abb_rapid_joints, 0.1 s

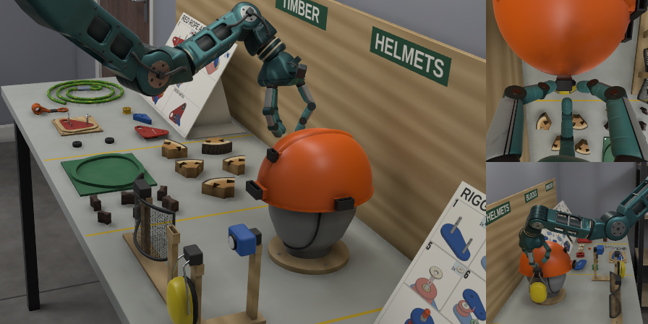R joints -24 43 67 -44 -84 -142, 621 106 233, 2 -30 -95, -90 42 -15, 30, tips 0 -29 152, 23 13 151, -13 8 148. Torso joints 825. Base. Camera -31 -1284 806, 34 85 -39, 93 -35 5
MoveAbsJ [-23.5,43.0,67.4,-44.3,-84.2,-142.2], vmax, fine, tool0;
g_MoveTo 30.5;
Set_thumb [0.0,-28.5,151.6];
Set_index [23.3,13.4,151.3];
Set_middle [-13.2,7.6,148.2];
Set_torso [824.9];
Set_base [0.0,0.0,0.0];

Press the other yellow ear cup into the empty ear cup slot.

MoveAbsJ [-22.1,42.9,75.6,-41.6,-94.6,-148.6], vmax, fine, tool0;
g_MoveTo 60.0;
Set_thumb [0.0,-42.5,152.6];
Set_index [36.2,20.4,152.3];
Set_middle [-34.2,19.6,152.2];
Set_base [-0.2,0.0,0.0];
